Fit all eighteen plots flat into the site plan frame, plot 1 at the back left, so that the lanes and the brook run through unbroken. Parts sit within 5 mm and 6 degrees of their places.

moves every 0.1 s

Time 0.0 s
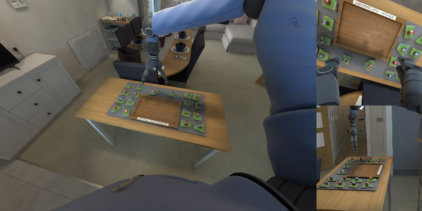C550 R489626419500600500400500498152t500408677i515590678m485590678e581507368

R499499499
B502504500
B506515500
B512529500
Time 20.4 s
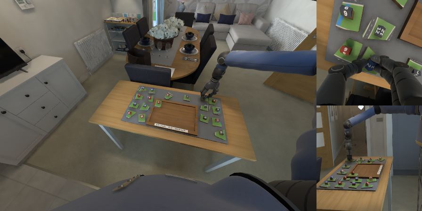C550 R606672423499600500400499494011t500484675i515514676m485521678e656546334

R471478495500485500500t500504499m500493498
R454486493500477500500i500501500m500494498
R443493492500472500500t500503499i500501500m500495498e478494521
R438498490500469500500t500501500i500502501m500496499e474495524
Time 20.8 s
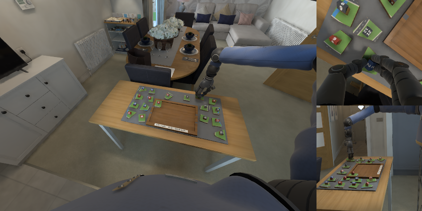C550 R589667420500600500406500465012t500483676i515515676m485521678e650542339

R437498490500467500500i500502501e471494525
R437498489500467500500t500501500m500496499
R437498490499468500500t500500499i500502500m500497499
R437498490499468501500
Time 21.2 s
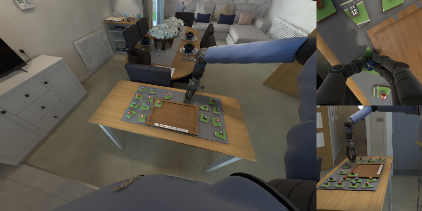C550 R563666416500600500433500426015t500482677i515517677m485521678e638539349

R437499490500467501500i500502500e463495525
R438498490500468501500t500502500i500499500m500495499
R437498490500468501500t500506499i500497499m500493498
R438502490500469501500t500509497i500494498m500491497
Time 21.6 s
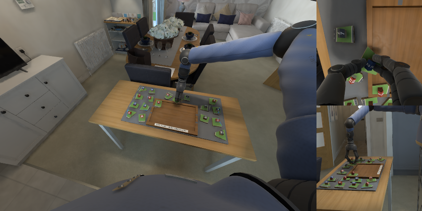C550 R541666413500600499469499405015t500481676i515518677m485520678e621536360

R443507491500471500500e456501522
R453511493500476500500t500506498i500498500m500493498e462504518
R464513494500481501500t500503499i500501501m500494498e470505513
R478512495500488501500t500502500i500502501m500495499e481507508
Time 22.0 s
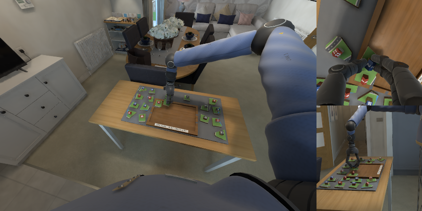C550 R517671409500600499511499401012t500483676i515514676m485521678e605537367

R489508497500494500500t500501500i500502501m500496499e492507504
Rt500501500i500502501
Ri500502501m500497499
R499499499t500501499i500502500
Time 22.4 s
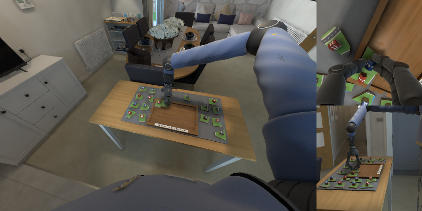C550 R515673409500600499517499401014t500482677i515516678m485521678e603538369

R499499499501500500500i500502500
Rm500498499
Rt500501500
Rt500503500i500499500m500495499
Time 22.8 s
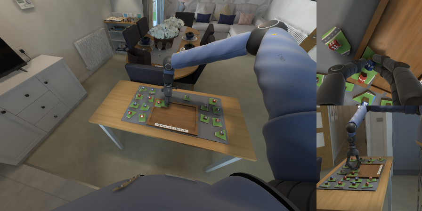C550 R515673409500600500517500401016t500481676i515518678m485521678e603538369

R499500499499500500500t500504499i500498500
R499501500499500501500i500498499
R499504500i500499500m500496499
R499505499t500502499
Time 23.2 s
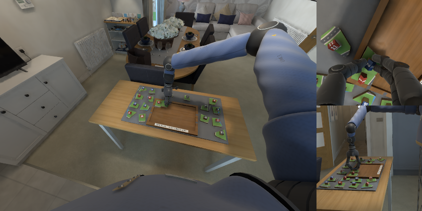C550 R515674409499600499517499401014t500482677i515516677m485521678e603539369

R498504499i500501501m500497499
R498502500t500501500
R498501501i500501500
R498500501
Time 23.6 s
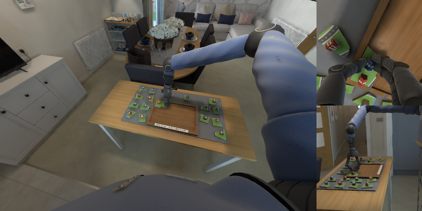C550 R514677409499600499517499401015t500481677i515517678m485521678e602541369

R498501500i500501500m500498499
R499502499
R500502499
hold
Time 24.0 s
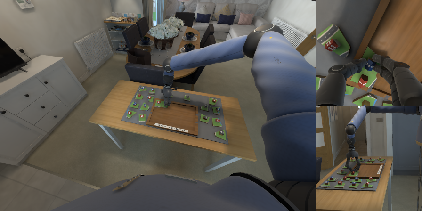C550 R514678410499600499517499401015t500482677i515518678m485521678e602541369

hold
R499499499t500501500m500498500
R499498499t500501500m500499500
Rt500499500i500501500m500501500
R499498499t500498500i500503500m500502500
R499497499t500496500i500504500m500504500
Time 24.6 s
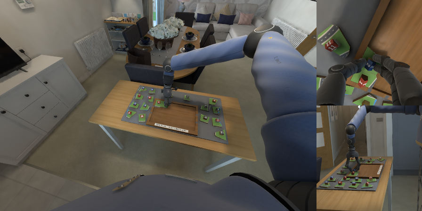C550 R514677410499600499517499401017t500481677i515519678m485522679e602541369

R499496499t500495500i500505500m500505500
R499493499t500491499i500507500m500506499
R499488499m500503499
R496483500500502499500m500501500
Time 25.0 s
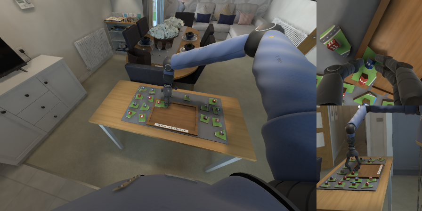C550 R514675410499600499517499401032t500472677i515526678m485528678e603540369

R490480502500506499500i500502500
R477483507500515500500
R465488512500524500500e471505510
R454494515500531499500e461511513
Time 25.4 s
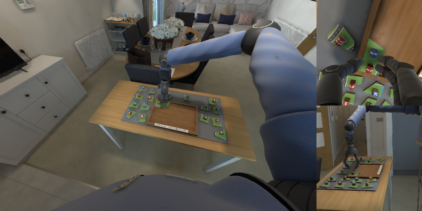C550 R505669413499600499496499400034t500471676i515527678m485528678e596539371

R449496517500535499500e456514513
R448499517501536499500
R448498517501536500500e450508510
R448499517501536500500e446504508
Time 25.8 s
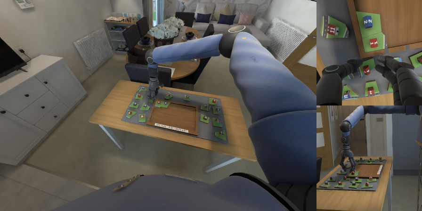C550 R485669420499600499447499415035t500471676i515527678m485528678e576544376

R448498518501536500500e446509506
R449500516501535499500e445510504
R450498517501534499500e443504502
R455500514501531500500e447509498
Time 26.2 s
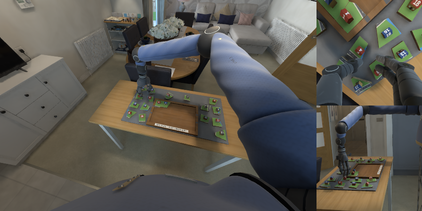C550 R466668427500600499415499447035t500471676i515527678m485528678e553545378

R462501512501527500500e455508498
R474505508501519500500
R483505506501512500500e474502498
R492510501501506500500
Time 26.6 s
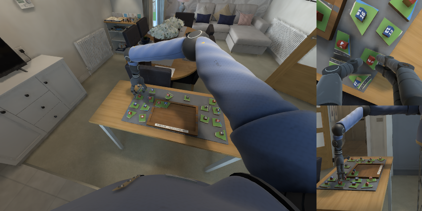C550 R452671432500600499402500481035t500471676i515527678m485528678e539548377

R496505500
R500502500
hold
R500499499
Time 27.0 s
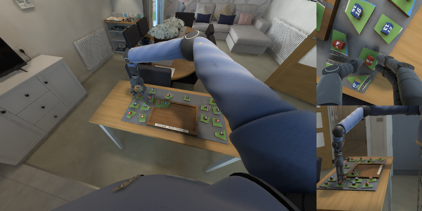C550 R451673433500600500402500482035t500471676i515527678m485528678e537548376

R499499498500500500500
hold
hold
R500499499
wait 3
R499504499
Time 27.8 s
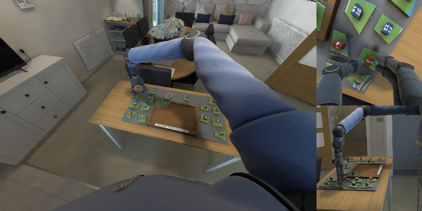C550 R451673433500600500402500482035t500471676i515527678m485528678e537549377

R499509499
R499513499
R500513500
R500509499
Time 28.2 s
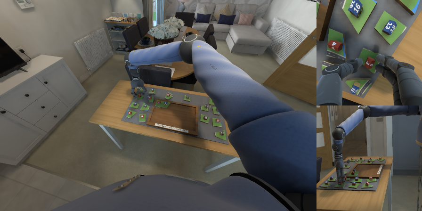C550 R451677433500600500402500482035t500471676i515527678m485528678e536552376

R499504499
hold
hold
hold
R499500499t500508500i500495500m500495500
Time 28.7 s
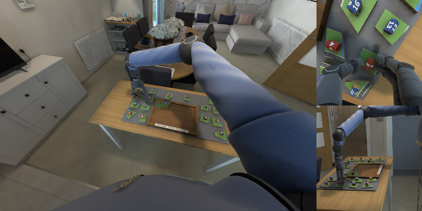C550 R451679433500600500402500482035t500471676i515527678m485528678e536553376

Rt500510500
Rt500504500m500495500
Rt500504500i500495500m500495500
Ri500495500m500495500
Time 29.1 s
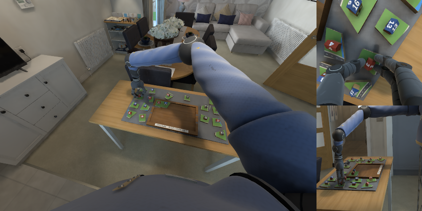C550 R451679433500600500402500482022t500478676i515522678m485522678e536553376

Rt500501500i500499500m500499500
Rt500508497i500495498m500493497
Rt500515494i500490496m500488495
R499494499t500516493i500489496m500487495
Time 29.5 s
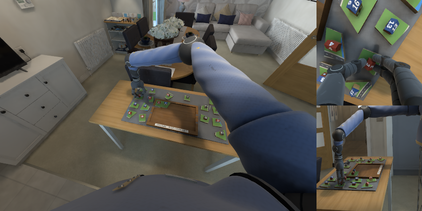C550 R451679433500600500402500482015t500481676i515518677m485520678e536553376

R499487499t500513495m500486496
R500479499t500510496i500497499m500485495
R503475497500498500500t500507498i500500501m500487496
R512475494500493500500t500503499i500503501m500492497
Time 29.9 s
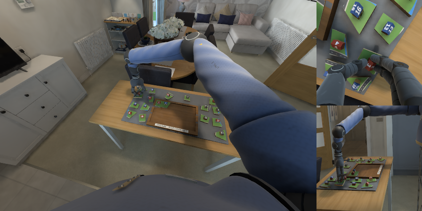C550 R451672432500600500402500481010t500484675i515513675m485521678e539549377

R523478490499486500500i500503501e526479502
R538485485499478500500t500503499m500493498e538476501
R549493480499472500500m500491497
R555498477499468500500t500505499i500499500m500490497
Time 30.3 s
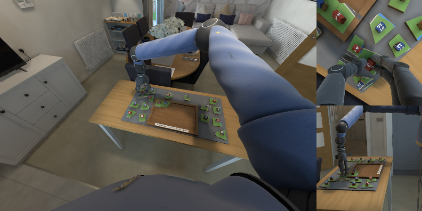C550 R466665427500600500411500454013t500483675i515515676m485521678e555537377

R556498477499467500500
R556499477499467500500t500506498i500498499e549481494
R556498478499467500500i500499500m500492498e546479492
R556498477499467499500t500505498m500493498
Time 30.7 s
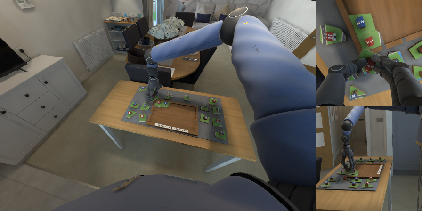C550 R490666418500600500443500418012t500482676i515514676m485520678e577529374

R556499476499467499500t500504499i500501501
R555499477499467500500t500503499m500493498
R554499478499468500500t500502499m500494498e541483485
R549499480499472499500t500502499i500501500e539488485
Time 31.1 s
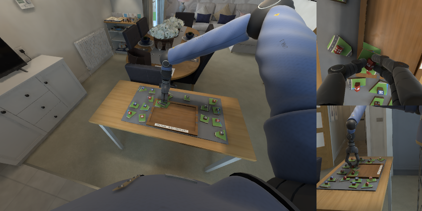C550 R513667409500600499488499401014t500482676i515515677m485521678e596521368

R541499483499476499500t500501500m500495499e539504487
R529503488500482499500m500494499e530511491
R518508492500489499500t500503499m500494498
R508511496500495499500m500495498
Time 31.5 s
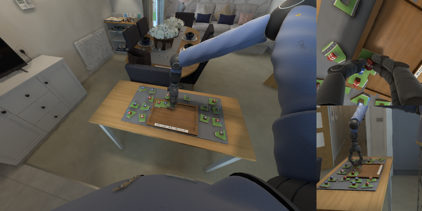C550 R527668404501600500515500401015t500481677i515516677m485520679e608523364

R501513498499498500500t500503499i500501500
R499511498m500496499
R499508498
R500503499
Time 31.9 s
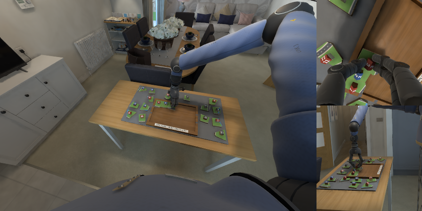C550 R528673403501600499517498401015t500481676i515517677m485520678e608526365

Rm500495498
hold
hold
Rt500504499
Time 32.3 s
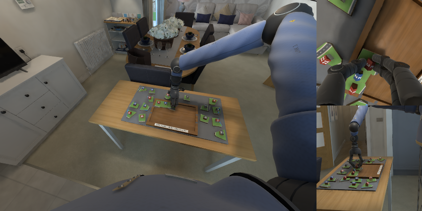C550 R528674403501600499517499401015t500481676i515517677m485520678e608526365

Ri500499500
R498498500m500494499
hold
Rt500503499m500495498
Rt500502499i500501500m500496498
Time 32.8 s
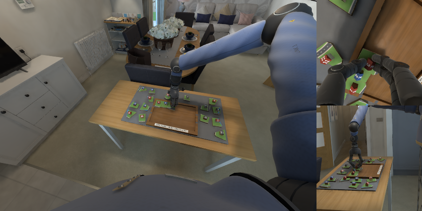C550 R527674403501600499517499401014t500481677i515516677m485520679e608526365

Rt500501500i500502501
Rm500497499
R499499500499499500500t500502499m500496499
R500500500498497500500
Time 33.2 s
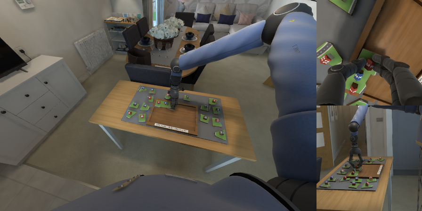C550 R527674404501600498517498402016t500480677i515518678m485520678e608526365

hold
R499501499
R499503499i500499500
R499504499t500503499i500499499m500495499
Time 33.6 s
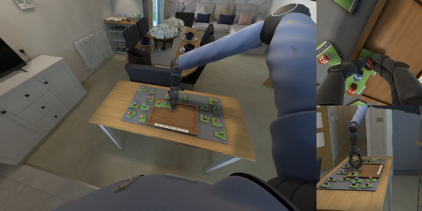C550 R528675404501600497520497402016t500481676i515518678m485520678e607527365

R499504499
R499502500e502512501
R500501501e506515500
R500500501e505515500
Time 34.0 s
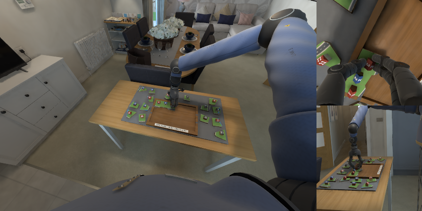C550 R528677404501600497520497402015t500481676i515516677m485520679e608531365

R500501500e504511500
R499503499
hold
hold
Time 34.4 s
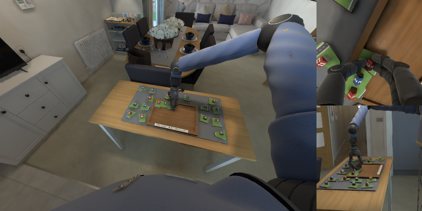C550 R528678404501600497519497402015t500481676i515516677m485520679e609533366

hold
Rt500501499m500498499
R499498499t500501500m500499500
R499497499t500498500i500502500m500502500
Rt500497500i500503500m500503500
R499497499t500496500i500505500m500504500
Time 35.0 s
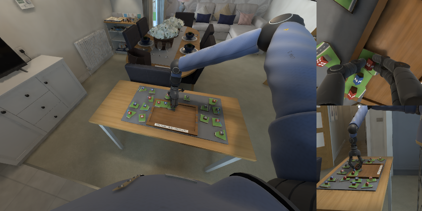C550 R528678404501600497519497402017t500480676i515517677m485521679e609533365

R499497499t500492500i500508500m500507499
R499493500i500507501m500505500
R501488500500502500500i500505501m500503500
R508482500500509500500i500503501
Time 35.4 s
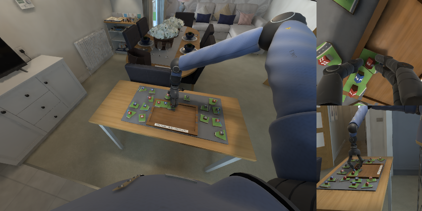C550 R528675405501600497519497402032t500472676i515525677m485527678e610532365

R516480500500516500500
R526483502500525500500
R533488503500532500500e530504485
R537494504500536499500i500501500e531506484
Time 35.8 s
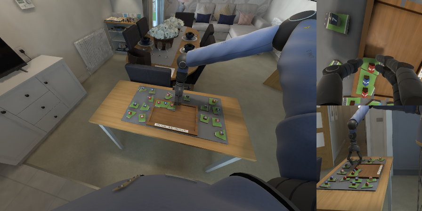C550 R538669406500600497485497401033t500471676i515527678m485527678e621531359

R537497504500537499500e530510484
R537499504500537499500e530511483
R537499504500537500500e529509482
R537499504500536500500e528512482
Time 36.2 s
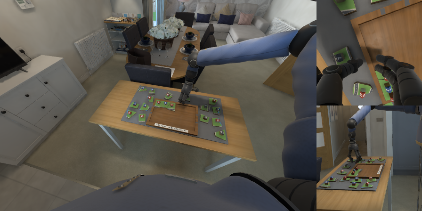C550 R554668408498600497436497424034t500471676i515527678m485527678e634533352

R537499504500536499500e527511482
R537499503500537499500e525511482
R537499503501537499500e523510482
R537498504501537499500e522508482
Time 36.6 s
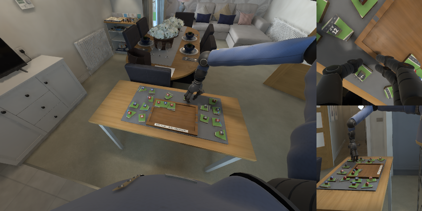C550 R568668410497600498408497461034t500471676i515528678m485527678e645537344

R537498504500537499500
R537498504500536499500
R537499504500536499500
R537499503500537499500
